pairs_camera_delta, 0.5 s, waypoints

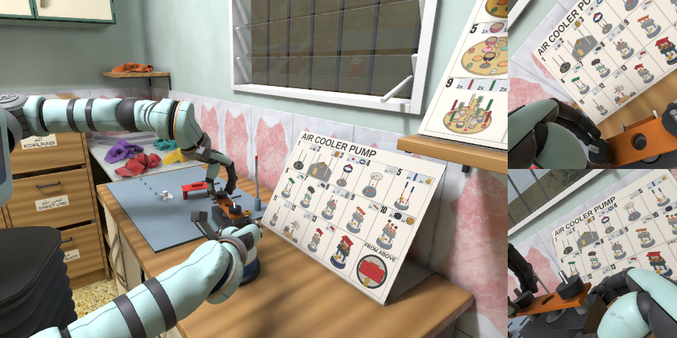R -41 123 688, -38 -3 92, 92 -13 37, 39, tips 13 15 104, 19 67 106, 3 67 105. L -73 53 744, 1 95 31, -67 24 -70, 32, tips 13 -17 105, 18 -61 105, 4 -62 105. Base. Camera 464, -1 -95 -32

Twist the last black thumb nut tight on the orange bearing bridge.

R: position x=-1 y=+0 z=+0 rotation rx=-0.1 ry=-0.6 rz=+0.0 grip=-15 thumb thumb_x=+4 thumb_y=+38 thumb_z=-16 index index_x=-2 index_y=-27 index_z=-8 middle middle_x=+1 middle_y=-14 middle_z=-3 | L: position x=+0 y=+0 z=+1 rotation rx=+0.1 ry=+0.1 rz=+0.2 grip=-14 thumb thumb_x=+0 thumb_y=-8 thumb_z=+0 index index_x=+0 index_y=+6 index_z=+0 middle middle_x=+0 middle_y=+8 middle_z=+0 | base forward=+0 left=+0 turn_left=+0.0
